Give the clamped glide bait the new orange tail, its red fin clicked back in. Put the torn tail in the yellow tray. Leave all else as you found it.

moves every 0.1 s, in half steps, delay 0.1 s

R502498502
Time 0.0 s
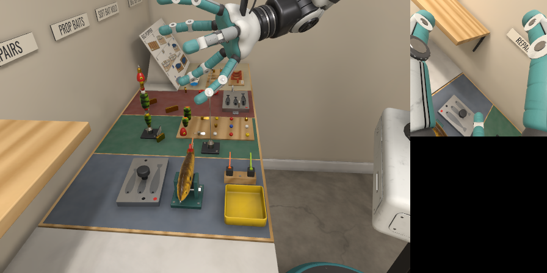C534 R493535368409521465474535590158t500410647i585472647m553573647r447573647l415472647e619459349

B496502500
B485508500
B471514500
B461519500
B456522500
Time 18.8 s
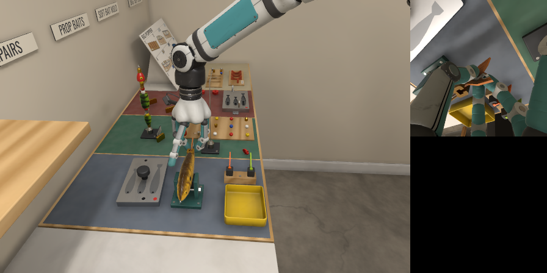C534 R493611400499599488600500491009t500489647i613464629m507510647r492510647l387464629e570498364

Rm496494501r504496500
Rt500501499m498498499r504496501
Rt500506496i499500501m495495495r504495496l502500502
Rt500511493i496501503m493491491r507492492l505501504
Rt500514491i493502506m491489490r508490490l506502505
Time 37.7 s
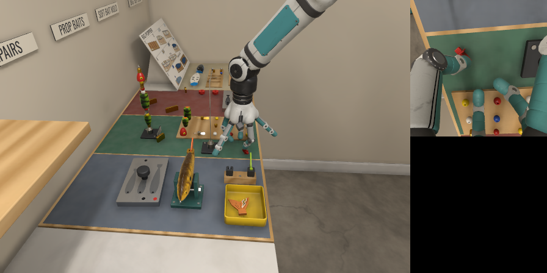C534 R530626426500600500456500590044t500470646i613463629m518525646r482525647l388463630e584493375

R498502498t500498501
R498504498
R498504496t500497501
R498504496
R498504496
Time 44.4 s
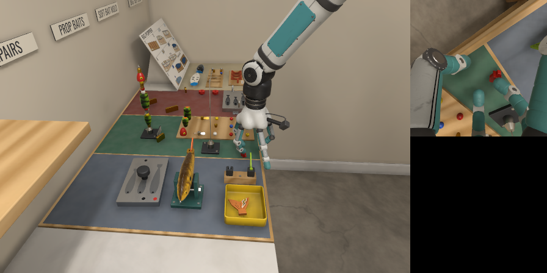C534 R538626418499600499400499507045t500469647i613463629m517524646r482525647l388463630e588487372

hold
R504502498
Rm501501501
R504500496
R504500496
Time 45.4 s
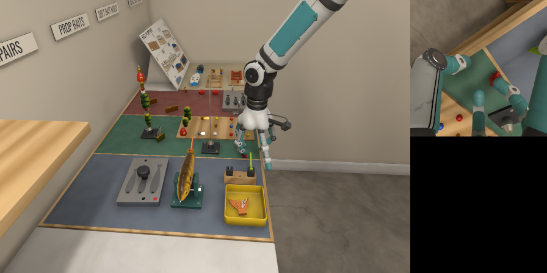C534 R539626417499600499400499507045t500469647i613463629m518524646r482525647l388463630e588486371

R504502496
R504500496m500502501
R504500496
R502500496m500502501
R502500496m500502501
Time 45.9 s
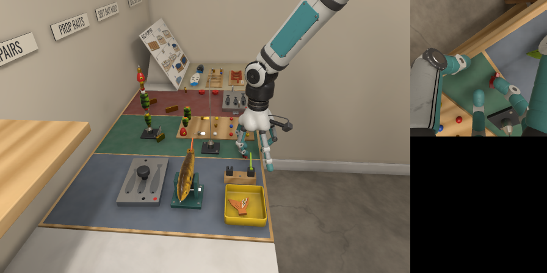C534 R540626416499600499400499507045t500469647i613463629m518525647r482525647l388463630e588486371

R504500496
R504500496
R504500496m502501501
R504500496
R504500496
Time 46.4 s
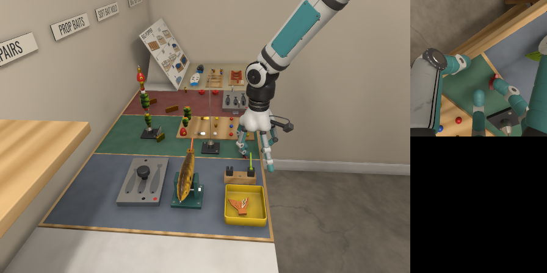C534 R540626415499600499400499507045t500469647i613463629m517525647r482525647l388463630e588485371

R504500496m502501501
R502500496
R502500496
R504500496
R504500496
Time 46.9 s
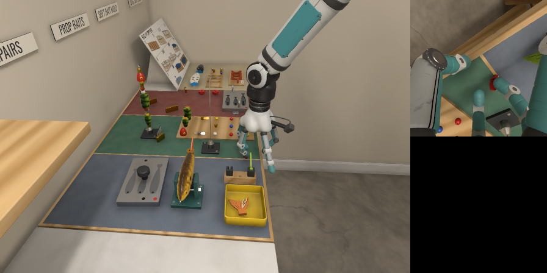C534 R541626414499600499400499507045t500469647i613463629m518524647r482525647l388463630e589485370

hold
R502500498m500501500
R504500496
R504500496
R502500496m500501500
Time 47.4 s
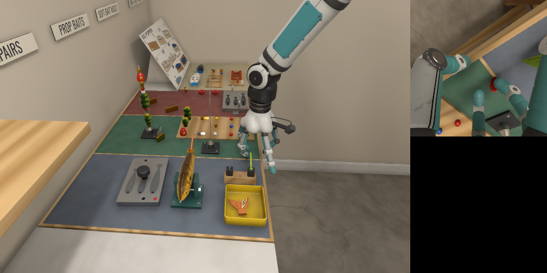C534 R541626413499600499400500507046t500469647i613463629m519525647r482525647l388463630e589485370

R504500496
hold
R504500498m500500499
hold
Rm499499500
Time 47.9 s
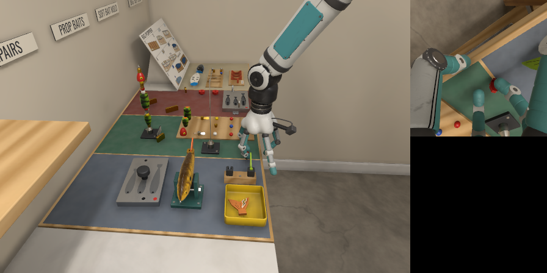C534 R542627413500600499400500507046t500469647i613463629m518525647r482525647l388463630e589484370

R502498498
R502496496
R504492496
R504486496
R504474496
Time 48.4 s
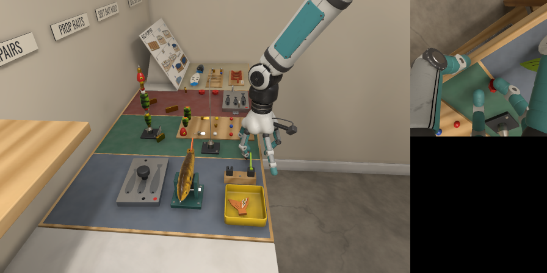C534 R542626412500600499400500507045t500469647i613463629m518525647r482525647l388463630e589484369

R504466496
R504476498
R502490500
hold
hold
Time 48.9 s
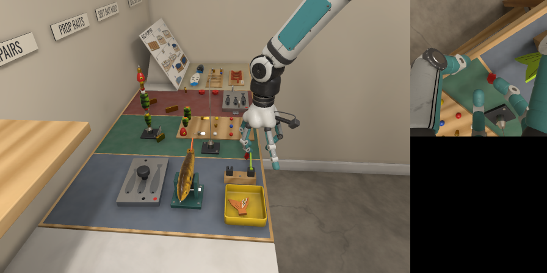C534 R542621412499600499400500507045t500469647i613463629m518525647r482525647l388463630e591481367

R502480500t500502500m499498500r501499500
R502462498t500506500m497495500r503496500
R501456490500504500500t500509500m495493500r505493500
R495460484500510500500t500505500m497495500r506491500
R489466479498514500500t500505500m496495500r503496500
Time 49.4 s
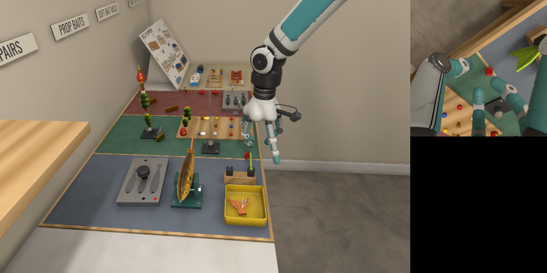C534 R542614410499600499400500510033t500476647i613463629m514520647r485520647l388463630e594478364

R485476477498516502500m498498500
R485488483498516502500t500506498i499500501m497496498r502497498
R486498493498514502500t500502500i499500500m499498500r501499500
R486504501496514502500t500504498m497496498r502497498
R488512503496516502500t500509495i498501502m495493496r505493496l503501502
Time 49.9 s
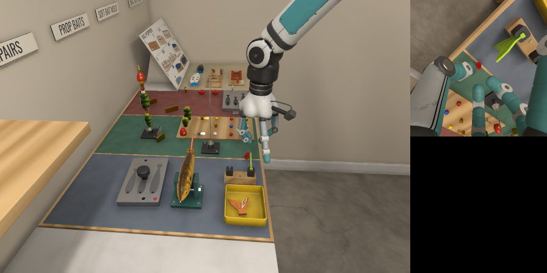C534 R538610407498600498403499523022t500482646i611464631m511515646r488516646l388463630e595476361

R489522509496522502500t500499500i503499497m499500500r500501500l500500499
R487528515496528502500t500496503m502503502r499502502
R491532518496532502500
R495530516496534502500t500498501l499500500
R499522512496528502500i504499496l500500501
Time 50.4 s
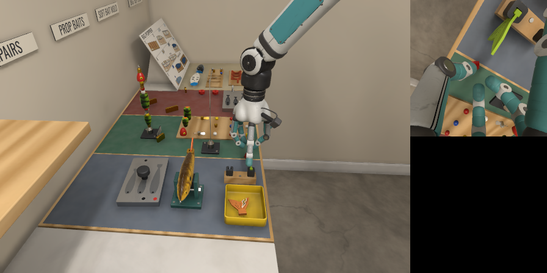C534 R534617410496600494412499547021t500481647i610464632m511515646r489515646l388464629e590481366

R502514506498518502500l500500501
R502506502498508500500
hold
Rl499500499
hold
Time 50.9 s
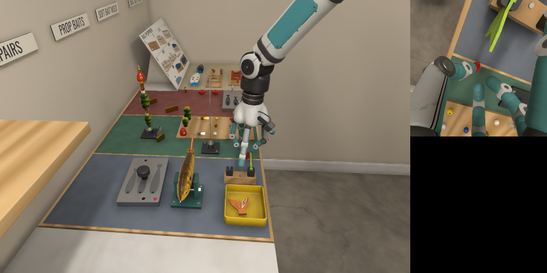C534 R534620411495600493418500557022t500481646i610464632m511515647r489515646l389464631e589484368

R502500500
R502512500l498499498
R502526500
R502530500500502502500
R504524500
R504510500
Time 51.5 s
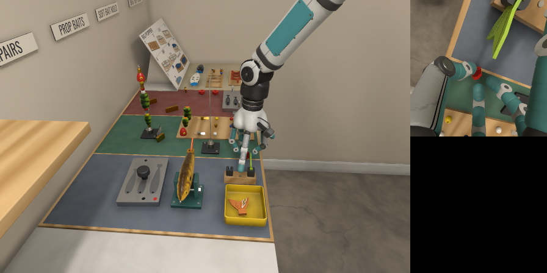C534 R534626411495600492418500557022t500481646i610464631m511515647r489515646l387463629e587486370

R502502498
hold
hold
R502498500t500501500i502499498m499498500r501499500
Rt500505500m497496500r503496500
Rm497496500
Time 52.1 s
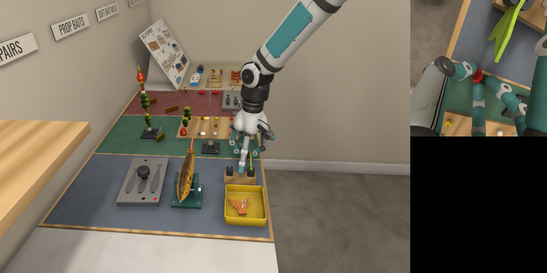C534 R534627411495600493418500557020t500482646i610464631m510514647r489515647l387463629e587487371

Rt500505500m497495500r503496500
Rt500505500m497495500r503496500
Rt500505500m497495500r503496500
Rt500505500m496495500r503495500
Rt500505500m495494501r504495499
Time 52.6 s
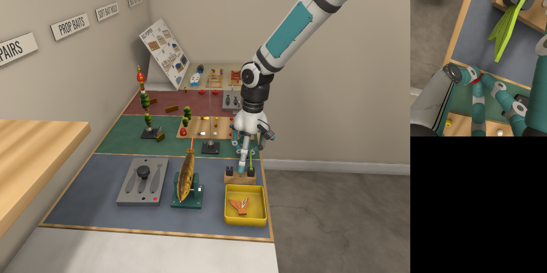C534 R534627411495600493418500557005t500490647i611464631m507508648r493509647l387463629e587487371

Rt500501500r504496501
Rt500504497i501500499m495496495r504496496l501501501
Rt500509493i498501501m493493491r506492493l504501504
Rt500512492i495502504m494493492r506491492l507502506
R502496500t500506496i494502505m498498497r504495495
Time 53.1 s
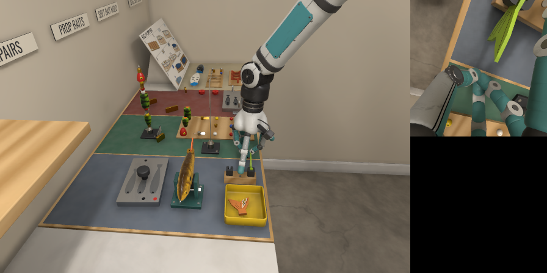C534 R534627411495600493418500557000t500493645i608465634m503502645r495507647l389464631e587487371

R500486500t500504498i496501503m498498498r504495496l506502505
R494472498502498500500m497498498r504496497l506502505
R474458491502492500500t500506497i499500500m496497497r505494496l506502505
R455448484500486500500t500508496m494495496r506493495l505502504
R437444473500480500500t500509495i501500499m494494495r507492494l503501502
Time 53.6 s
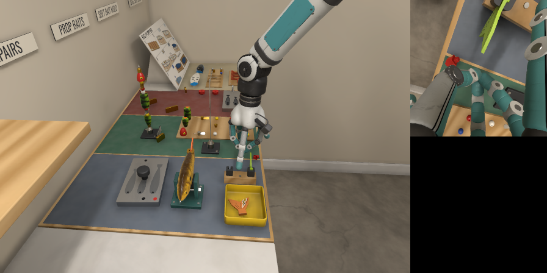C534 R530620410495600493416499554000t500493646i598468641m505504646r493507647l398467639e587484368

R426442462500476502500t500510494m493493495r508492494
R420444456502474502500t500511493m492492493r509492493
R420450454502472502500t500509495i502499498m493493495r508493495l501500500
R419456451500468502500t500501499i501499499m497499499r503498499
R416460455500468502500t500500499i506498496m497500499r503499499l495499497
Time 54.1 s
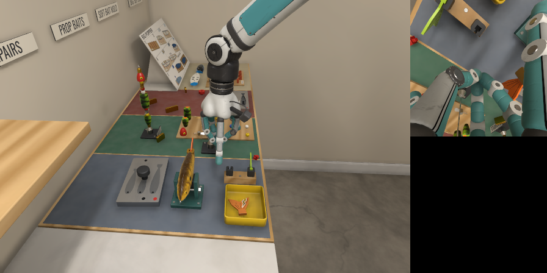C534 R509606399496600493405498532000t500494646i594469644m505504646r493505647l405469643e583483360

R422468470500470502500t500501499i509497494l491497494
R435480482500474502500i510497493r503498498l490497493
R458496494500484502500i508497494l493498495
R482508499500494502500l495498496
R496506502500498502500i505498496
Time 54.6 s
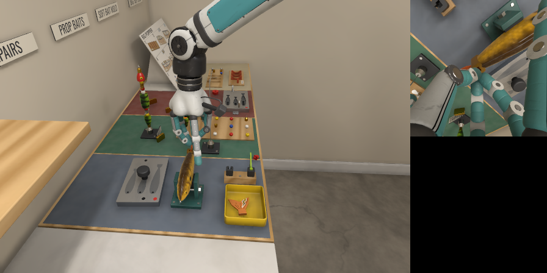C534 R492601392497600493401498511000t500492646i602467639m505505647r493506647l397467638e575489357

Ri504499497
Rm497499499
hold
Rt500503499
Rm497499498
R504498502
hold
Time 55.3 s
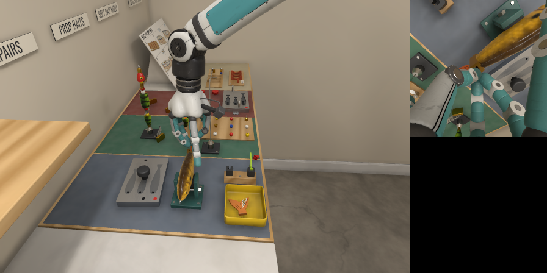C534 R491602392496600492401497510000t500493646i606465635m505505647r493506647l395466636e574490357

R504498502
hold
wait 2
R502496500500500502500
R502494500498498504500
R502492500496498506500
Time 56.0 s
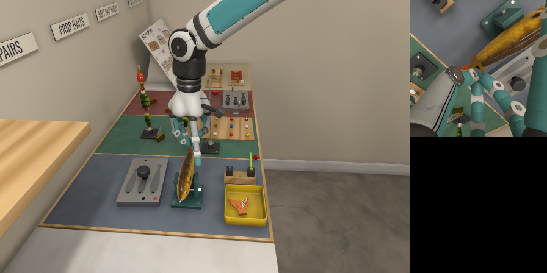C534 R491601393495600492401496510000t500493646i606465635m506505646r493506647l395466636e574489357

R502492500
R502494500498500504500
R502494500496498506500
R502492500
R502492502498498504500
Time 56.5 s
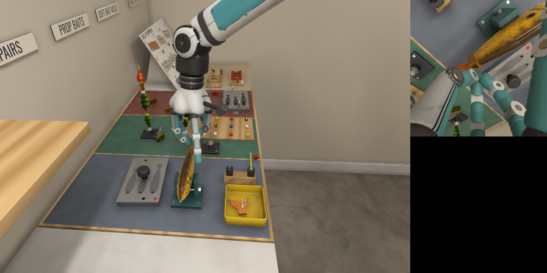C534 R491600393491599489401492509000t500493646i606465635m506505646r493506647l395466636e576488358

R502498502
R504504502
R502504500m497498499
hold
R502500498
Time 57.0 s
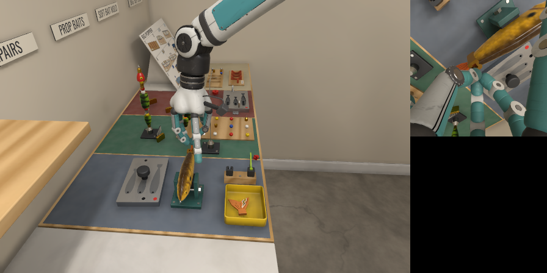C534 R491600393490599488401491508000t500493646i606465635m506505647r493506647l395466636e576488358

R504500498
hold
R504500500
hold
R502500502r503498498
R502500502
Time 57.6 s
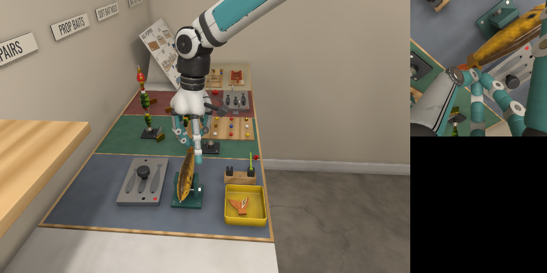C534 R491601392490599488401491508000t500493646i606465635m505505647r493506647l395466636e576488358

hold
hold
hold
R504490500
R504482500
R502484500
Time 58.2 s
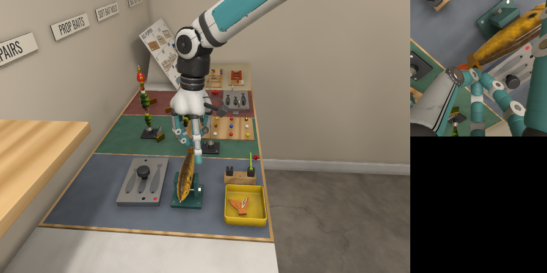C534 R491601393490599488401491508000t500493646i606465635m505505647r492506647l395466636e576488358

hold
hold
hold
R502498502496500500500
R502496502494500498500
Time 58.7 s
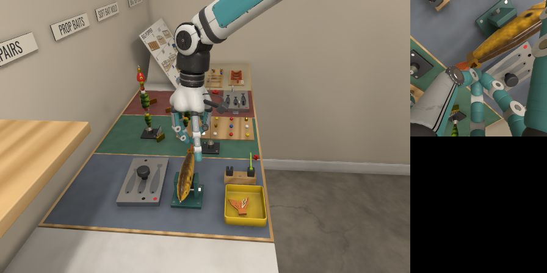C534 R491599392490599488401491508000t500493646i606465635m505505647r492506647l395466636e576488358

R502496502494500498500
R502496502496500498500
R502496502494500496500
R502496502494500496500
R502496502494498498500
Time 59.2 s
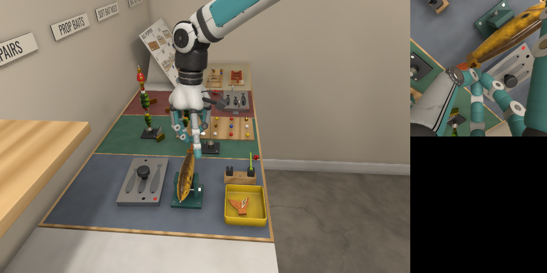C534 R491598393493598483401494509000t500493646i606465635m505505647r492506647l395466636e575490360

R502496502494498498500
R502496500494500498500
R502496502494500498500
R502494502494500496500
R502496502496498496500
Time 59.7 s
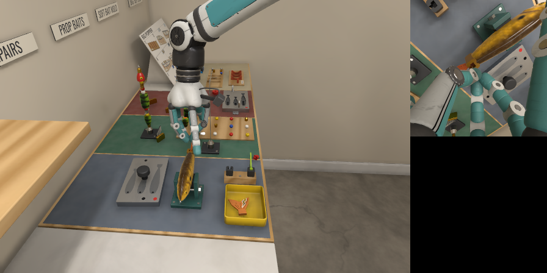C534 R491598393496597478400497508000t500493646i606465635m505505647r492506647l395466636e574492361

R500498502496498498500
R502498502494500498500
R502500502
R504504502
R502504500
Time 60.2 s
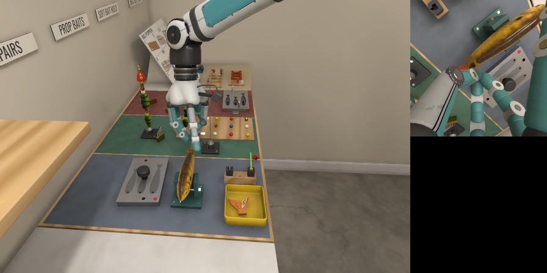C534 R490598393499596474400501508000t500493646i606465635m505505647r492506647l395466636e572495363

hold
R502500498
hold
R504498498
R506500500
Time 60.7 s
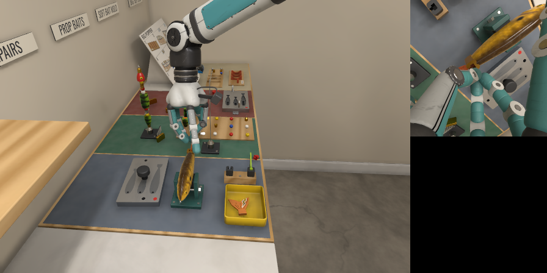C534 R490599393499596474400501508000t500493646i606465635m505505647r492506647l395466636e572496363

hold
R502500502
hold
hold
R502498500
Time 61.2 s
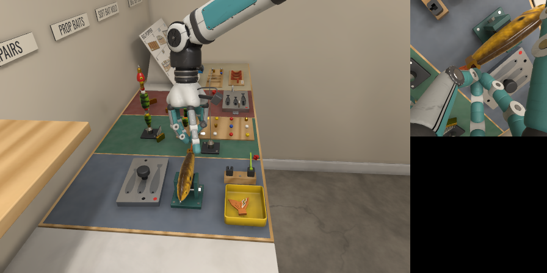C534 R491599393499596474400501508000t500493646i606465635m505505647r492506647l395466636e572496363

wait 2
R502492500
R502484500
hold
R504494500
hold
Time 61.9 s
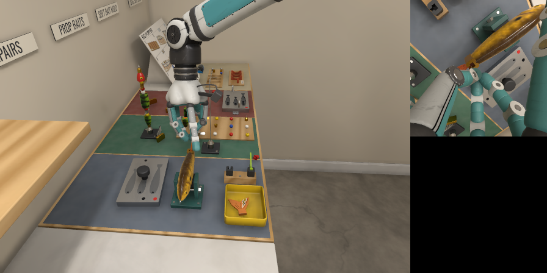C534 R491597393499596474400501508000t500493646i606465635m505505647r492506647l395466636e572495363

hold
R504498500498500502500
R504498502496498504500
R504500502494498504500
R502500502494500504500
R502498502494500504500
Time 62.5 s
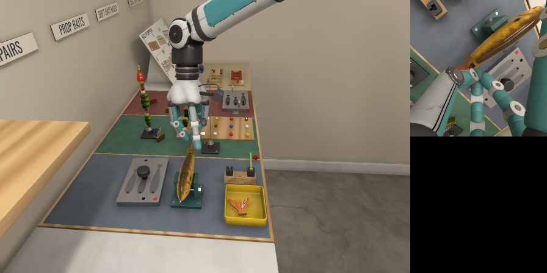C534 R491597393497595470400499507000t500493646i606465635m505505647r492506647l395466636e573495364

R504498502494500504500
R504498502494498504500
hold
R502498502496500504500
R502500502494500504500
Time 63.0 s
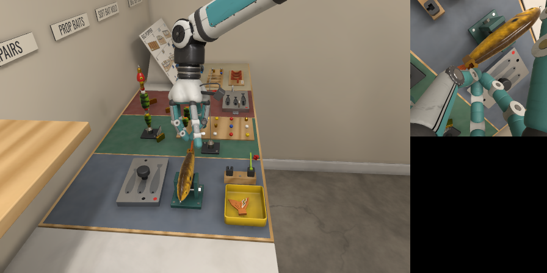C534 R491597394495594466400497506000t500493646i606465635m505505647r492506647l395466636e573496365

R504500502494500504500
R504498502494498504500
R504498500494498504500
R504498502494500504500
R504500502494500504500
